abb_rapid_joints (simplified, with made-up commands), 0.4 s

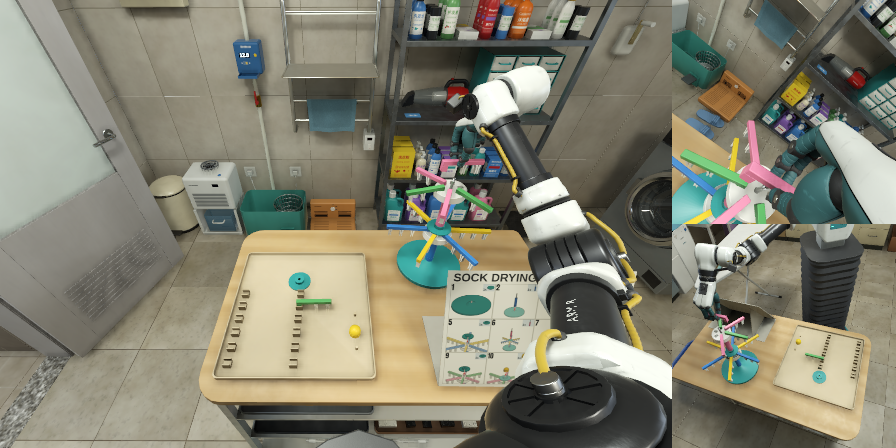R joints 35 62 82 46 -86 17, 472 -633 417, 0 1 -100, 88 -47 0, 6, tips 15 36 124, 23 57 126, 6 57 125, -10 43 56, -22 42 51. Torso joints 440. Base. Head -30 42. Camera 64 -49 790, 64 -37 -67, -50 -87 0
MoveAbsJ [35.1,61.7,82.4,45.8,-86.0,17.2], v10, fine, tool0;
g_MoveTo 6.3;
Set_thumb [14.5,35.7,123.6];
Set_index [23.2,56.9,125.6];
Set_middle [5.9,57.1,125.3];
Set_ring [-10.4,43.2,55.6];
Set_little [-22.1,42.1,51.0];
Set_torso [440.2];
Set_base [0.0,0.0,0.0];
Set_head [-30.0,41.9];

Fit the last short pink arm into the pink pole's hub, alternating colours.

MoveAbsJ [45.1,61.5,64.7,44.4,-82.4,1.4], v200, fine, tool0;
g_MoveTo 0.0;
Set_thumb [17.2,58.6,113.9];
Set_index [20.7,42.5,119.8];
Set_middle [5.3,45.9,119.9];
Set_ring [-10.6,43.5,55.3];
Set_little [-21.4,41.2,50.7];
Set_base [0.1,0.0,0.0];
